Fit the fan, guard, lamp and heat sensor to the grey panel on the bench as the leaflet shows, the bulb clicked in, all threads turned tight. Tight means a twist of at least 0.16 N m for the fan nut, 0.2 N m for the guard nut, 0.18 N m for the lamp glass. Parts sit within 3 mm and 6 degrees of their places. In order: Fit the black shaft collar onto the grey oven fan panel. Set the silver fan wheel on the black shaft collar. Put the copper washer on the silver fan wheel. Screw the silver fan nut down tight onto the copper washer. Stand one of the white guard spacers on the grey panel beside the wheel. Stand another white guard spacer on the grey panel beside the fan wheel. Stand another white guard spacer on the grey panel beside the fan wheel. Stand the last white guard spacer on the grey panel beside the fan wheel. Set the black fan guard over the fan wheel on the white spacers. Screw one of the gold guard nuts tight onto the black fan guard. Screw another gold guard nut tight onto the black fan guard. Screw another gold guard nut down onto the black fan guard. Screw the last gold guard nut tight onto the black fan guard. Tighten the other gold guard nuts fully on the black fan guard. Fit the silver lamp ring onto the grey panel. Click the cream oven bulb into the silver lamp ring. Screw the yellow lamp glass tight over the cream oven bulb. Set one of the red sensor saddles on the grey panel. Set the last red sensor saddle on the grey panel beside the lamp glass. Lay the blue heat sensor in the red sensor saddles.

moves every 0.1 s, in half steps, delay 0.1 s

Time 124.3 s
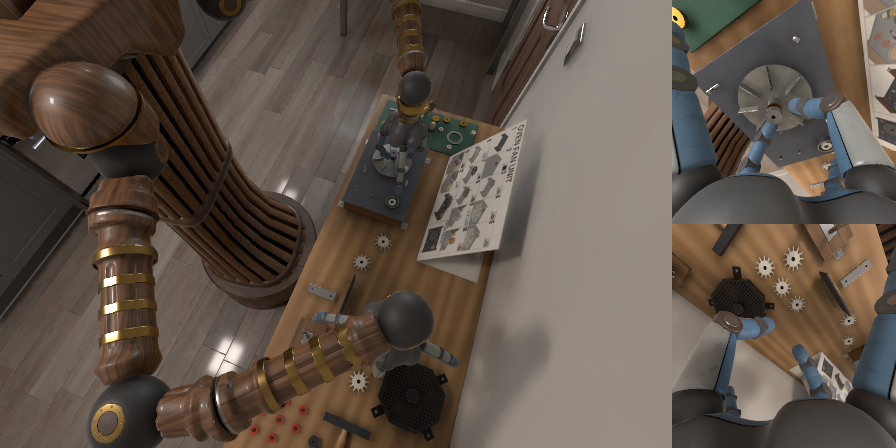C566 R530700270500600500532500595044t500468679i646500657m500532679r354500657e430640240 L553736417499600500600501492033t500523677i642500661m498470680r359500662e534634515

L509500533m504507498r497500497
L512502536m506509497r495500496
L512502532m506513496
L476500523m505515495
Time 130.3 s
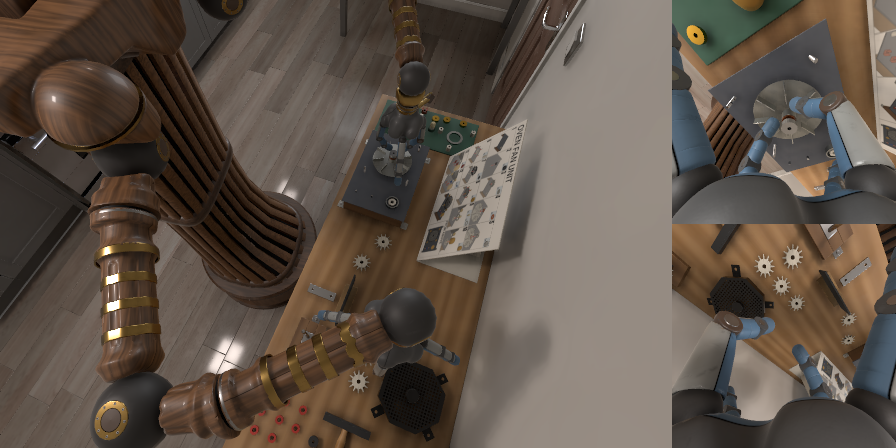C566 R531700271500600500532500595044t500468679i646500657m500532679r354500657e431640240 L548736425500600500600500492025t500524679i645500658m502480677r357500660e530633523

L471498491m498496502
L496500482
L504500472
L502500471
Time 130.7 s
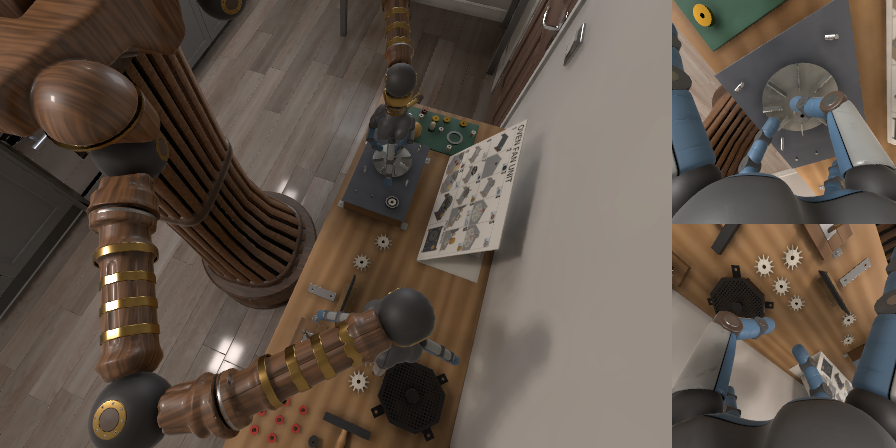C566 R530700272500600500532500595044t500468679i646500657m500532679r354500657e431640240 L546736423501600500600500493032t500528680i645500658m500476678r357500660e531634521

hold
L490500492t500494497
Lt500492497m500499500
Lt500490496
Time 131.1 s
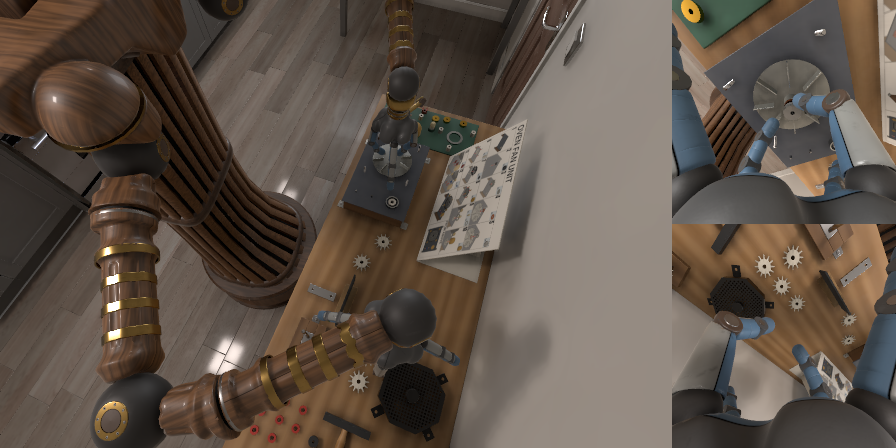C566 R530700271500600500532500595044t500468679i646500657m500532679r354500657e430640240 L546736421501600500600499493036t500532681i645500658m500476679r357500660e532634519

Lt500488495
L491500490t500487495
L491500479t500486494
L515500478t500485494
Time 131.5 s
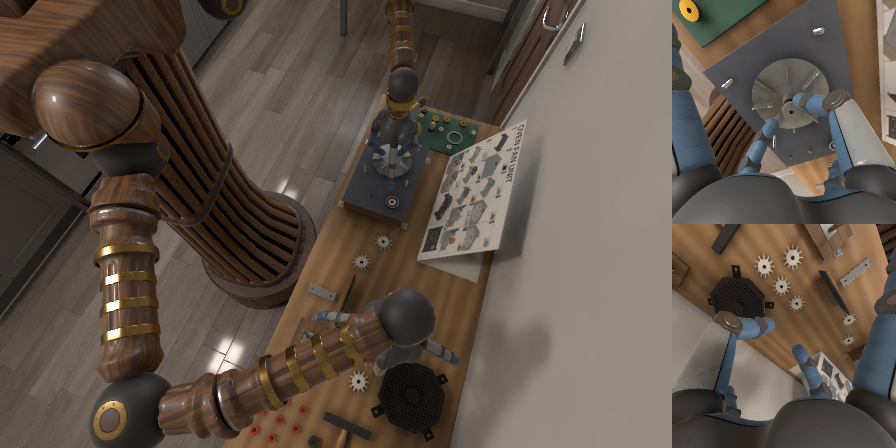C566 R530700271500600500532500595044t500468679i646500657m500532679r354500657e430640240 L547736419501600500600499493036t500531681i645500658m500475678r357500660e533634518

L545500487t500484493
L544498502t500489495
L521498512t500502501
L511500523t500508504
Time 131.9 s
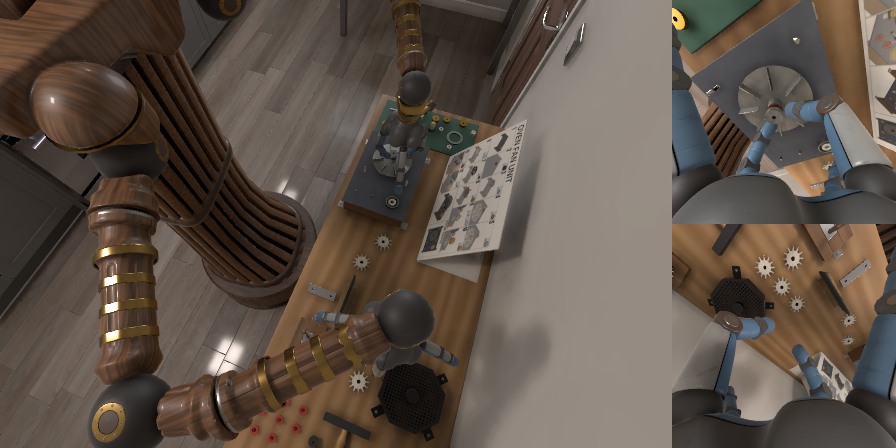C566 R530700271500600500532500595044t500468679i646500657m500532679r354500657e430640240 L553736417499600500600501492026t500515674i645500658m498469681r357500660e534635515

L509502533t500509504m503508497
L512502536m505511497
L511502534m506514496
L475500523m505515495
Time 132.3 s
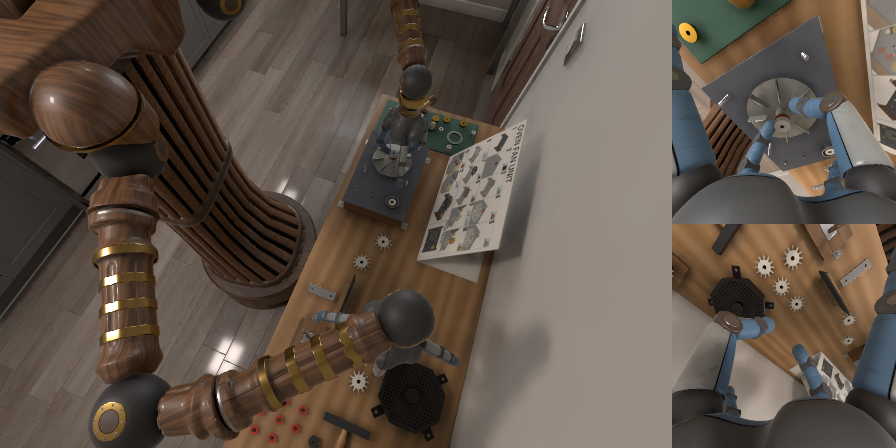C566 R530700271500600500532500595044t500468679i646500657m500532679r354500657e430640240 L555736423499600500600501492036t500524678i645500658m499469681r357500660e532634520

L431498513m502511496
L435498502m500499500
L471498491m498495501
L496500482m498494502
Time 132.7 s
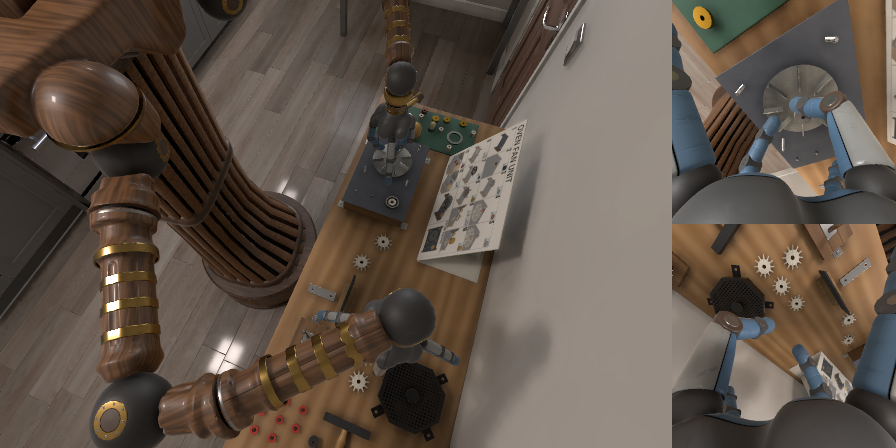C566 R530700271500600500532500595044t500468679i646500657m500532679r354500657e430640240 L545736425500600500600500492027t500525679i645500658m501479678r357500660e530633523

L504500472
L503498465
L497500463e515518471
L515500471t500493498
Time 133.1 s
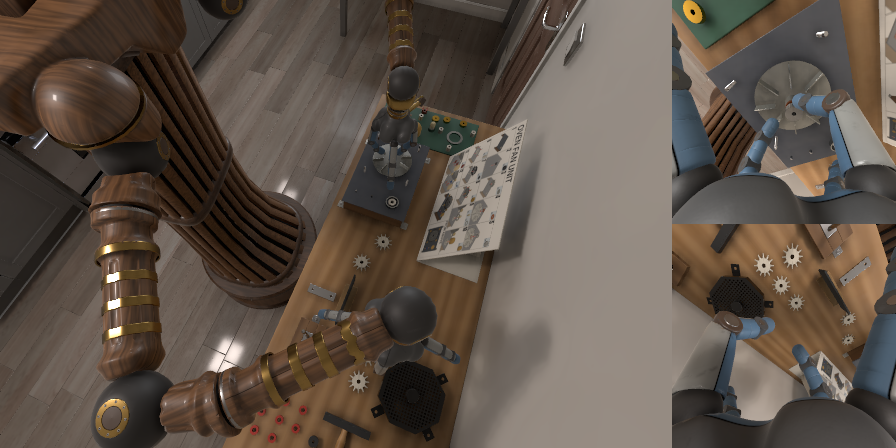C566 R531700272500600500532500595044t500468679i646500657m500532679r354500657e431640240 L547736420500600500600500493036t500531681i645500658m500476679r357500660e532634519

L544498486t500491497
L544498502
L523500513t500500499
L510500525t500502500m501505498
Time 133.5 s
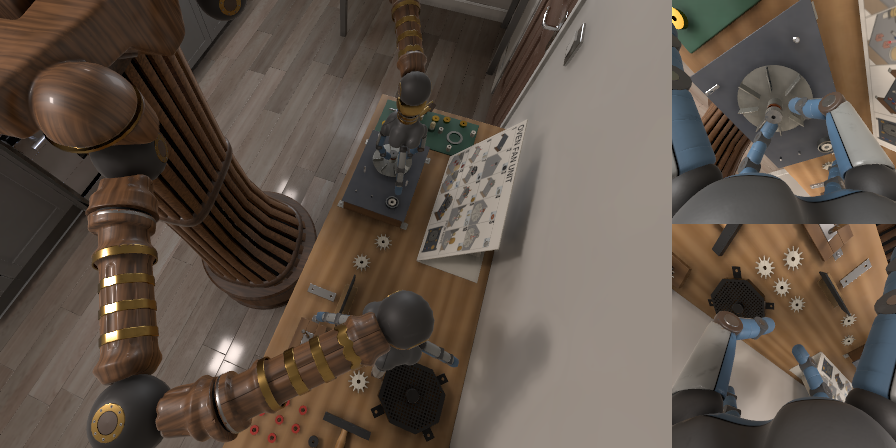C566 R530700271500600500532500595044t500468679i646500657m500532679r354500657e430640240 L553736417499600500600501492034t500523678i645500658m497469681r357500660e534635516

L509500533m504508498
L510502536t500501501m506510497
L511502534m506514495
L476500523m505515494
